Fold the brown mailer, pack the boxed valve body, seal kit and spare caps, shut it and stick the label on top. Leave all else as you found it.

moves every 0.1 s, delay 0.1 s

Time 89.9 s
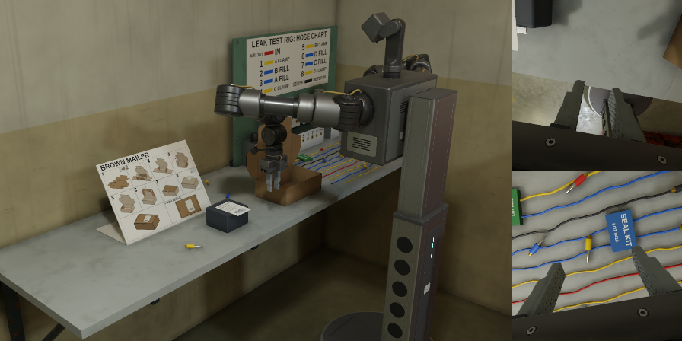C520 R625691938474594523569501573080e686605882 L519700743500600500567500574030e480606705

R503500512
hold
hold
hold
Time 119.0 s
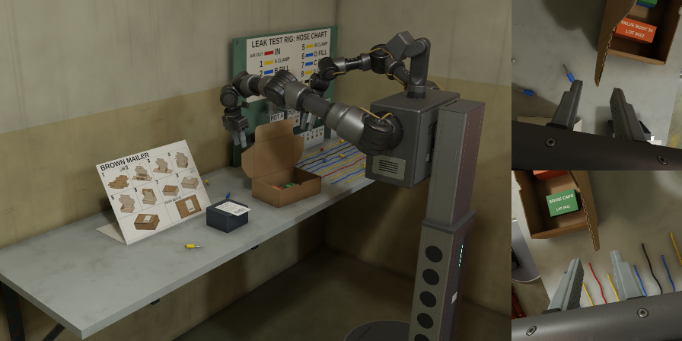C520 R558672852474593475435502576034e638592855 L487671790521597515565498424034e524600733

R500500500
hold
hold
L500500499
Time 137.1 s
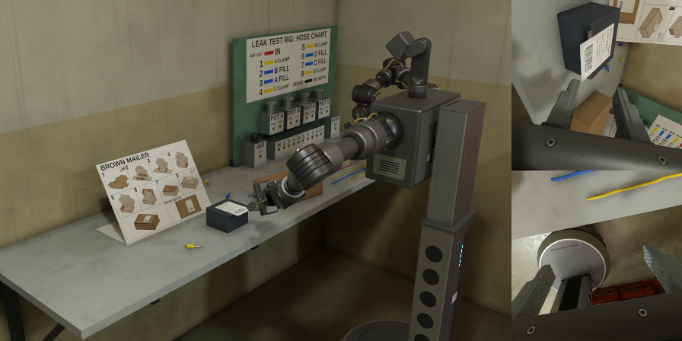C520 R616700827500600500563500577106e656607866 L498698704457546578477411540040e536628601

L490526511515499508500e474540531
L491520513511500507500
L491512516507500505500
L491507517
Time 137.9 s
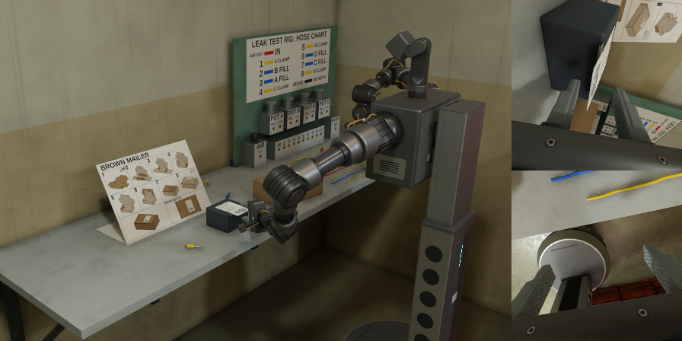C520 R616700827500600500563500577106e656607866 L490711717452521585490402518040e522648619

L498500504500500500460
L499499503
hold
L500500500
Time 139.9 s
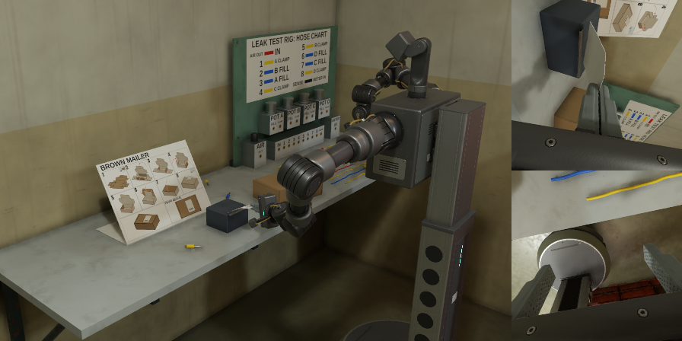C520 R616700827500600500563500577106e656607866 L500699700451522585489402519000e532634604

hold
hold
R477499501497502502460e493497498 L511499524500501500500
R453499501495504505460 L523498548500503500500
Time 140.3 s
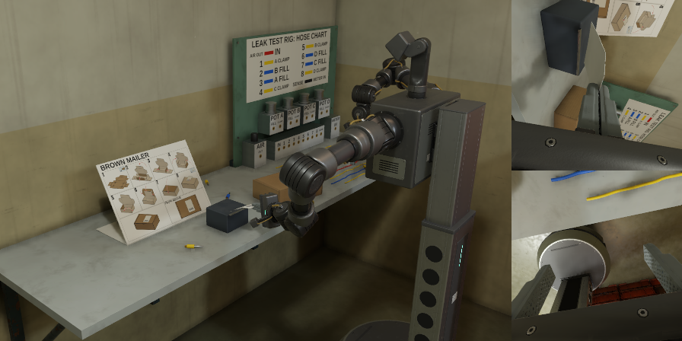C520 R616700827500600500563500577106e656607866 L501698699452521585489402518000e533633604

R442499502495505506460 L526498558500503500500
R441500502495506506460 L526498558500503500500e476534535
R443499502494506507460 L527497557500503500500e476536541
R444499501494506507460 L528496556500503500500e478538546
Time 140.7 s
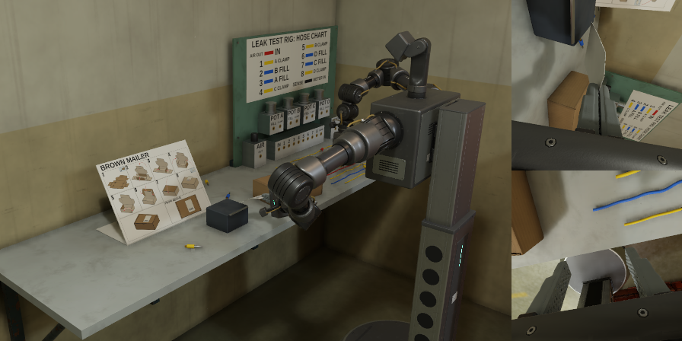C520 R594700828493599493569510572059e646609864 L511697722455521587490402519000e524646615

R443499502494506507460 L528497556500503500500e482540551
R442498502494505507470 L527497557500503500500
R443499502494505506500 L526497556500503500500
R447499501495505506500 L527497556500503500500
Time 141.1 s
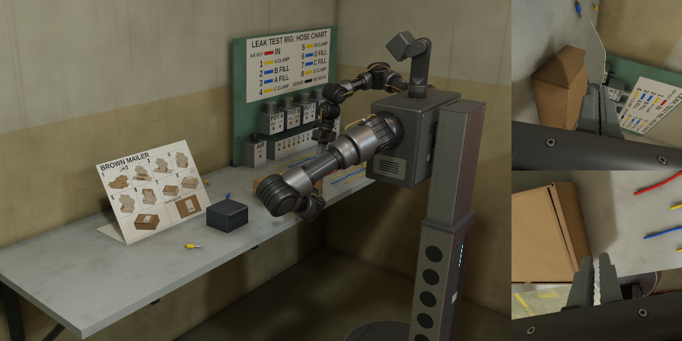C520 R569699829482597484573523565001e636612860 L523696747459521589491402519000e516663637

R468499501497504504500 L527497556500503500500e498531562
R489499500 L528497556500504500500e501525564
L528497556500503500500e505521563
L527496556500503500500e508516561
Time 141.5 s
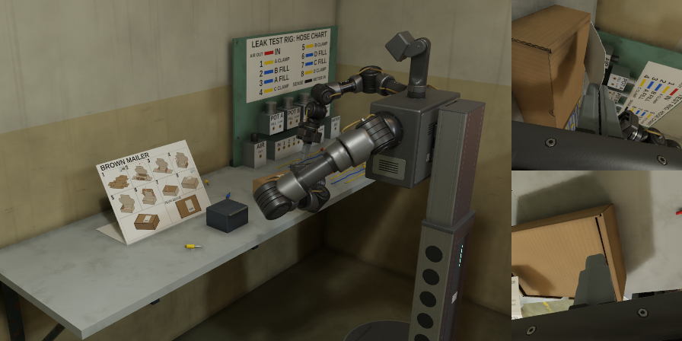C520 R554699829477595480575530559000e628615856 L534695771464521591492402520000e516677664

L527496557500503500500e510511560
L525497552500503500500e510505555
L515498531
L506500510500501500500
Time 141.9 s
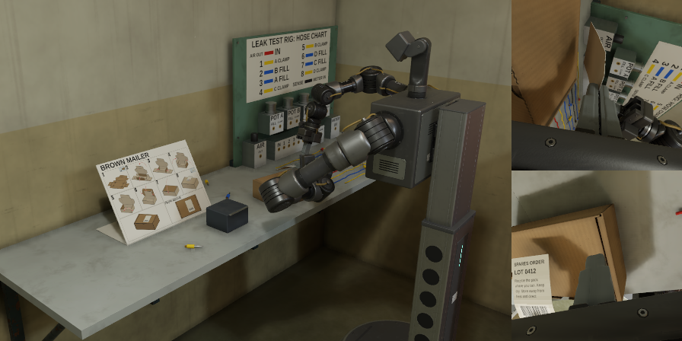C520 R554699829476595481575531559000e629615856 L546693795468521592493402520000e520682690

hold
hold
hold
hold
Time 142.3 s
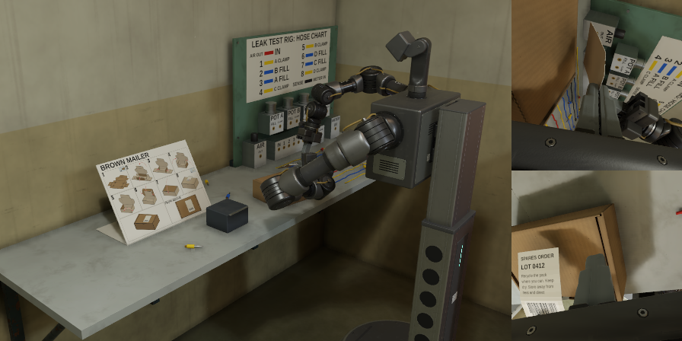C520 R554699829476595481575531559000e629615856 L547693798468521593493402520000e521682692

R500500501
hold
R500500500
hold
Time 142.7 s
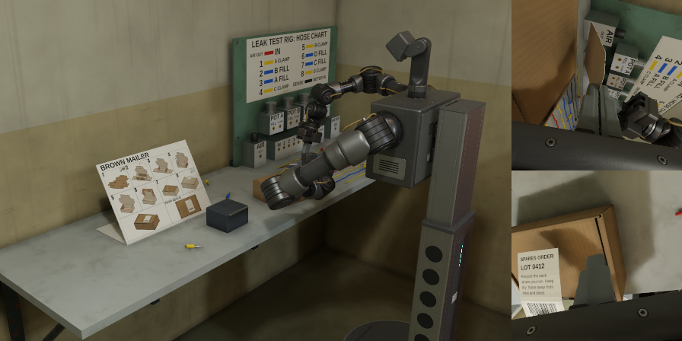C520 R554699829476595481575531559000e629615856 L547693798469521593493402520000e520682692

hold
hold
L501514499
R499500499 L502527498
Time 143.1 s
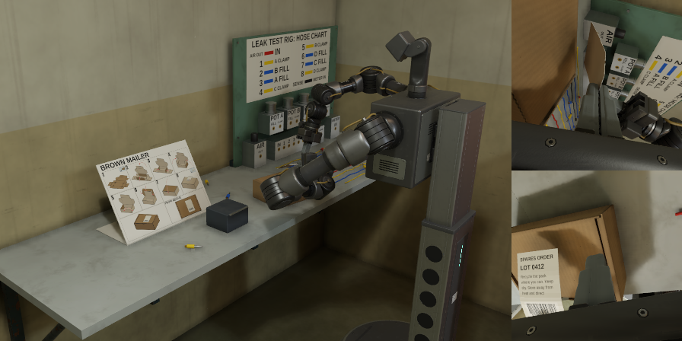C520 R554699829476595481575531559000e629615856 L547693798469521593493402520000e520682692

R493501494 L502527498
R486502489500499500500 L502522499500499500500
R483503487 L501517499e505506500
R483504487 L501513498
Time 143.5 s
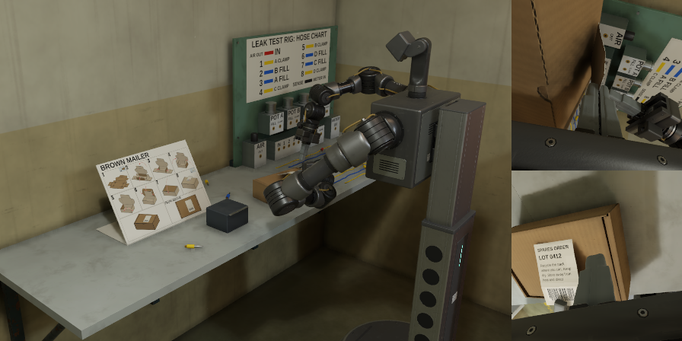C520 R551699827476595480574531560000e625616855 L548704798468521592493402520000e524687690

R484504487 L500508499
R484504486
R483507485
R481511485
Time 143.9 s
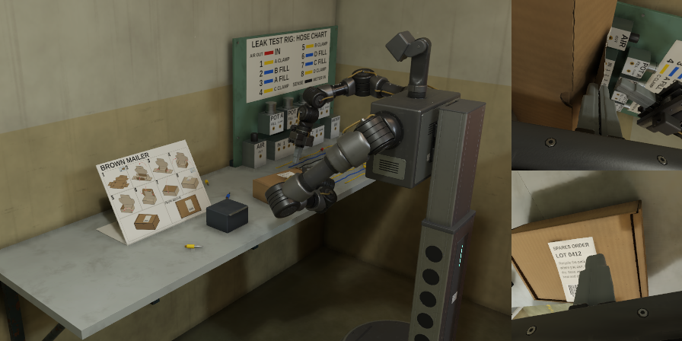C520 R544701821477595480574531560000e618617849 L548708797468521592493402520000e525688690

R481513485
R483514485
R489513490
R495512496
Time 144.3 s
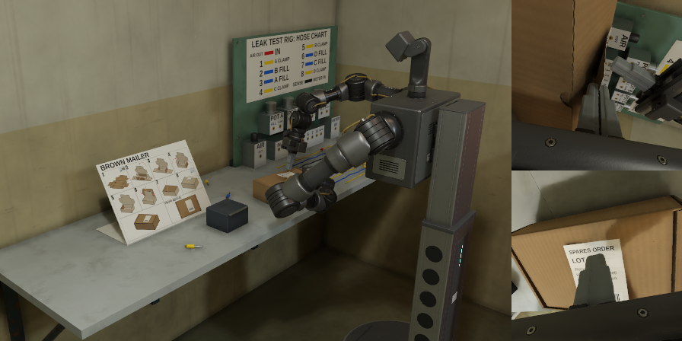C520 R536707815477595480574530560000e610622842 L548708797468521592493402520000e525688690

R499509500
R500506501
R500504500
R500505500
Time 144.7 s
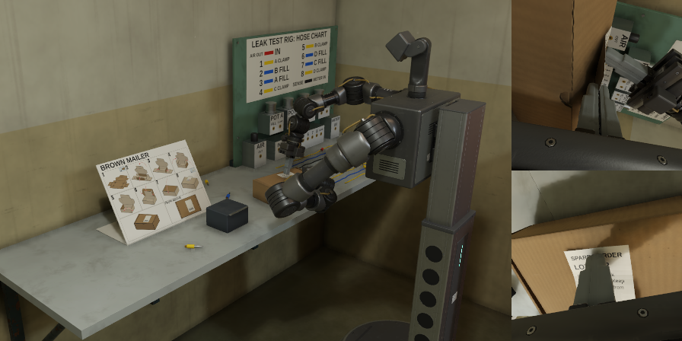C520 R535710814477595480574531560000e608624841 L548708797468521592493402520000e525688690

hold
L501500499500500500514
hold
hold
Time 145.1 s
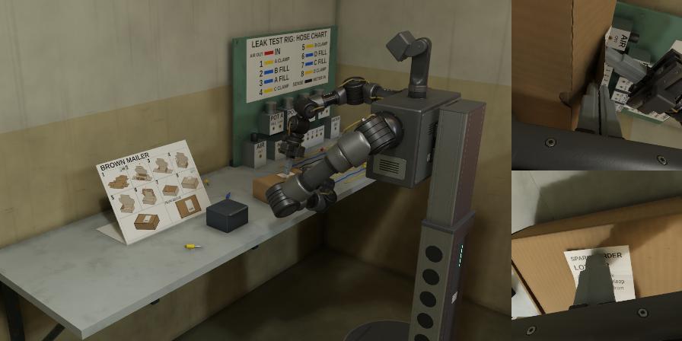C520 R535710814476595480574531560000e608625841 L548708797467521592493402520000e525688690

hold
hold
hold
R500505500 L499500500
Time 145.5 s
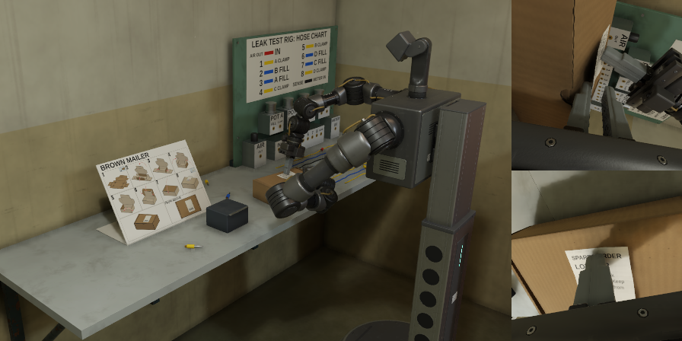C520 R535710814476595481574531560000e608625841 L548708797467521592493402520014e525689690

L501500495
R500503500 L503499489
R501496499e501493502 L505498486
R503489497 L504497484
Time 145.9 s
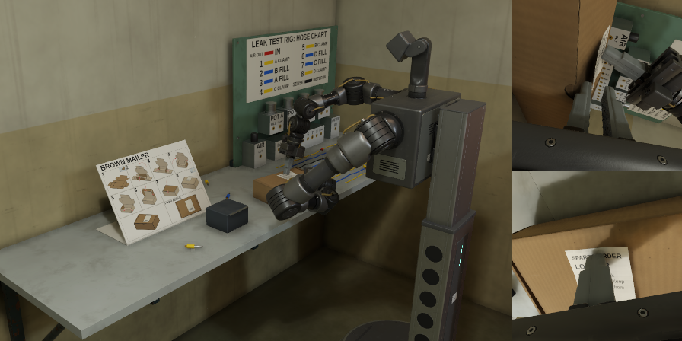C520 R535710814476595481574531560000e608625841 L549707794468521592493402520014e526689688

R510488488 L501493477
R517495480 L497488471501500500526e494494475
R515504482 L490488472
R507509490 L483489477
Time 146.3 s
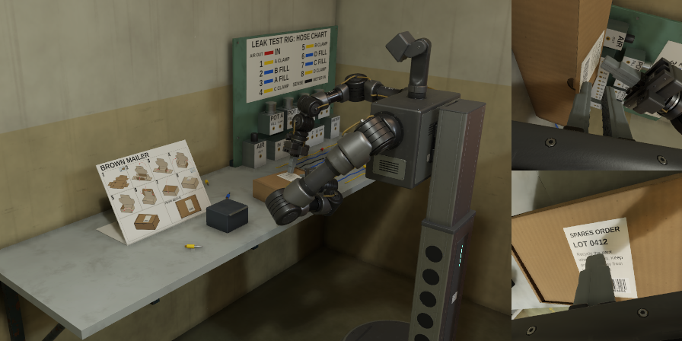C520 R540707808476595481574531560000e610621843 L549704783468521592493402520021e525690680

R502510497 L480491481
R500507500 L480491483
R501505500 L480491482
R501505500 L482492483e485475479
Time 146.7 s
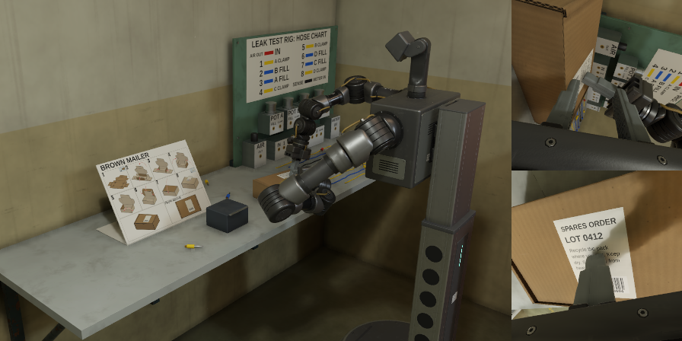C520 R541711806477595480574531560000e611624843 L541700775468521592493402520040e519683669

L488495490
R501504500 L495498497
R501497500
R502491499
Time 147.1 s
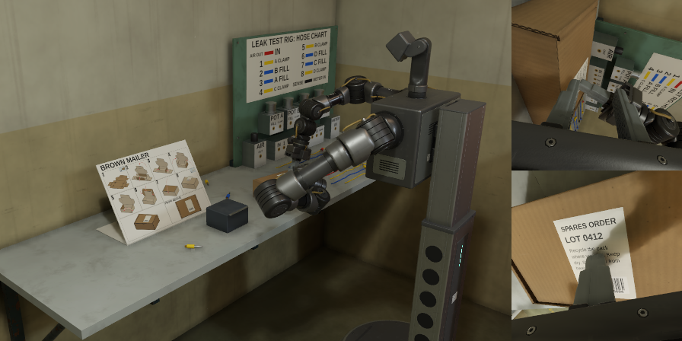C520 R541711806476595481574531560000e611624843 L537698771468521592493402519040e515676663

R505489494 L500500500
R509492488
R513497484
R514501484
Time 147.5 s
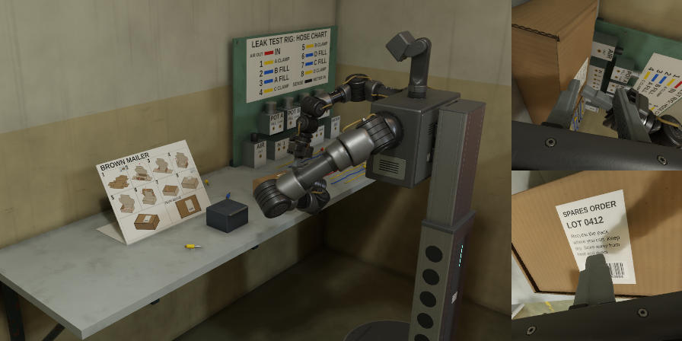C520 R544707803476595480574531560000e611622844 L536698771468521592493402519040e515676663

R509506489
R503509495
R501508498
R500505500
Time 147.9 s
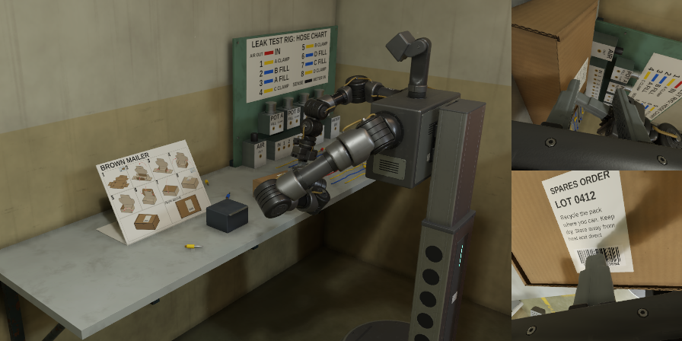C520 R547710799477595480574531560000e612624844 L536698771468521592493402519040e515676663

R500503501
R501503500
R501504500
R501505500
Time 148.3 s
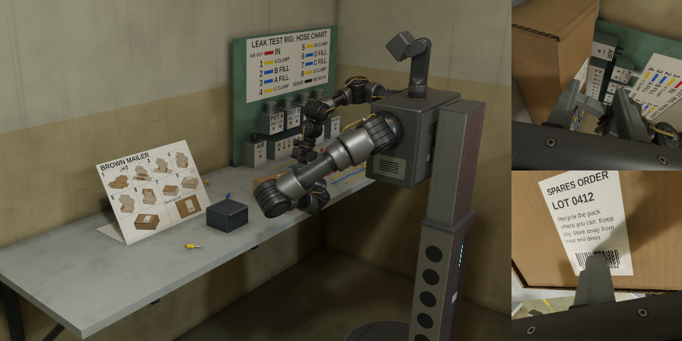C520 R547711799476595480574531560000e612625844 L536698771468521592493402519040e515676663

hold
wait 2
R501492500
R502481501500500500540
R510472507500500500500
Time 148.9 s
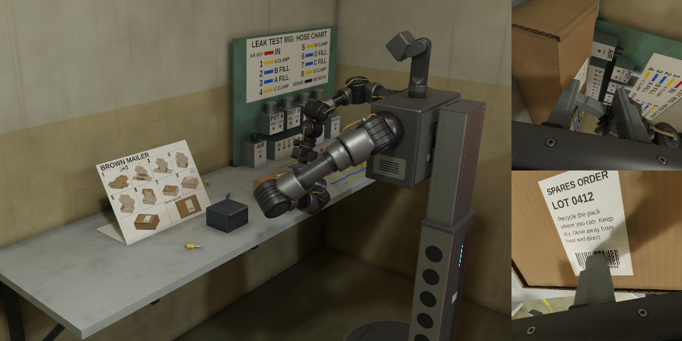C520 R547710799477595480574531560000e612624844 L536698771468521592493402519040e515676663

R522471514
R533472520e531476522
R539473523
R541473524
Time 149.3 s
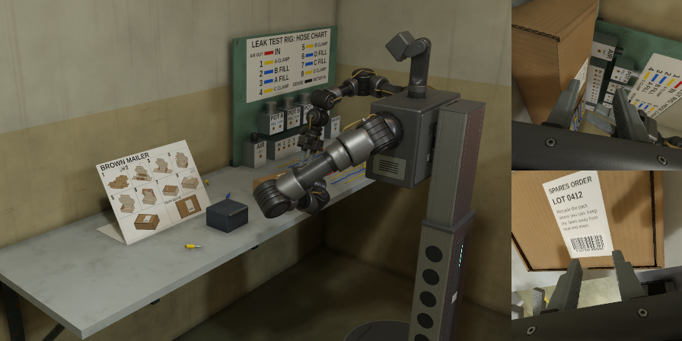C520 R555698804476595481574531560040e621615851 L536698771468521592493402519040e515676663

R541473524
R541473524
R539475523
R525485515
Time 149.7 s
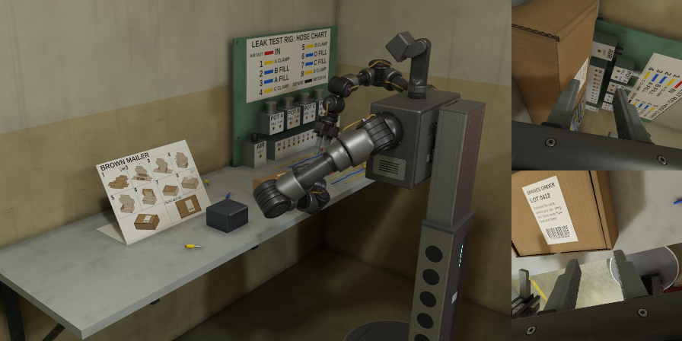C520 R573686815476595481574531560040e640608861 L536698771468521592493402519040e515676663

hold
R500500500
hold
hold
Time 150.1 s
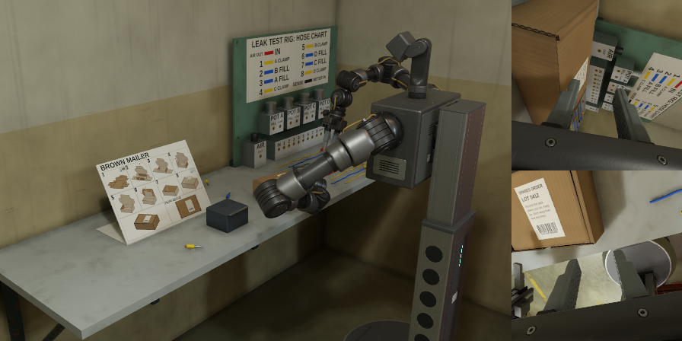C520 R579683818476595480574531560040e647606863 L536698771468521592493402519040e515676663

hold
hold
R500499500
hold
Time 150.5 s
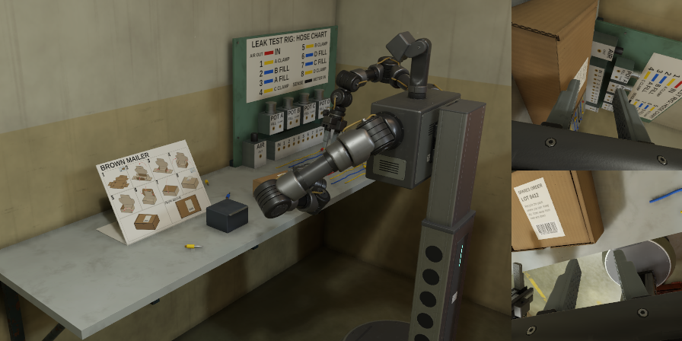C520 R579683818476595480574531560040e647606863 L537698771468521592493402519040e515676663

hold
hold
L489484486500500500520
L478469471
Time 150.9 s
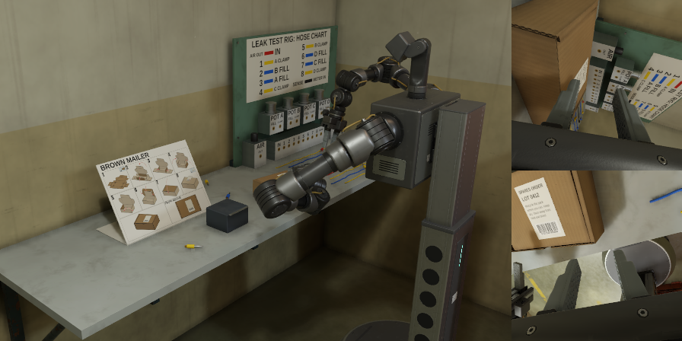C520 R579682818477595480574531560040e647605863 L536698771468521592493402519040e515676663

R500500499 L473463464
L474464464e492442451
L474463466
L476466469
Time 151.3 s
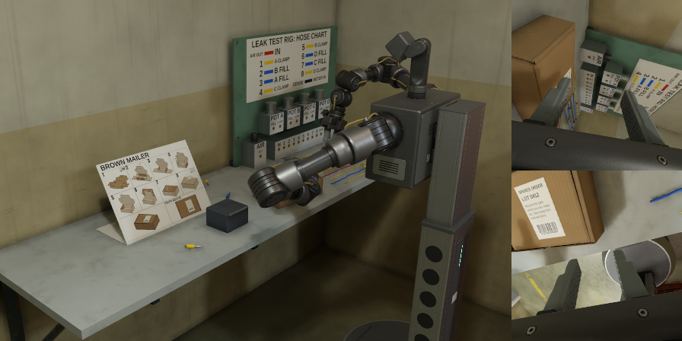C520 R579682818477595480574530560040e647605863 L526683757467521592493402519060e510656644

L485479480
L495493493
hold
hold
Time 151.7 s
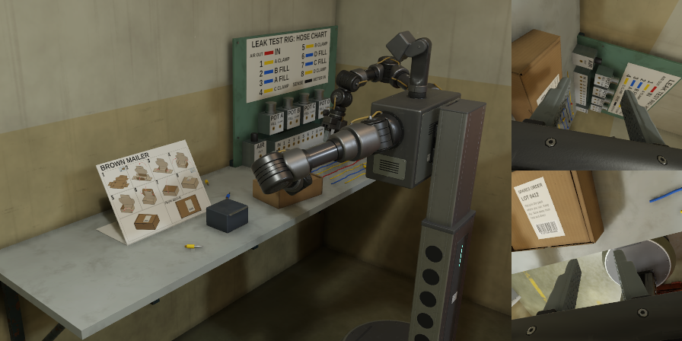C520 R579682818477595480574531560040e647605863 L519674748468521592493402519060e513642630

hold
hold
hold
hold
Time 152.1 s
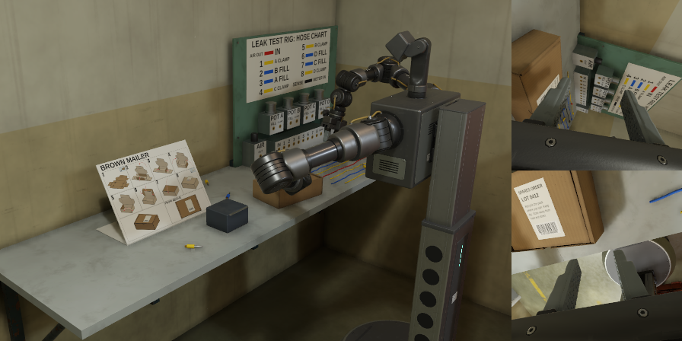C520 R579682818477595480574531560040e647605863 L519674749468521592493402519060e513642630

hold
hold
hold
hold
